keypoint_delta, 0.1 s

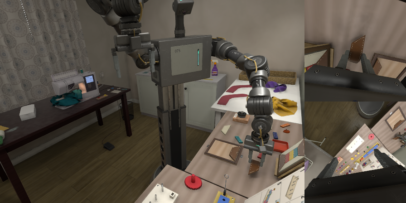R -67 132 605, 0 100 0, 93 0 36, 110. L 438 618 661, 1 100 0, -81 1 59, 36. Base. Camera 680, -3 38 92, 100 8 0

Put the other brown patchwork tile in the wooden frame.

R500500501 L474476539504500499496501504 B500500500
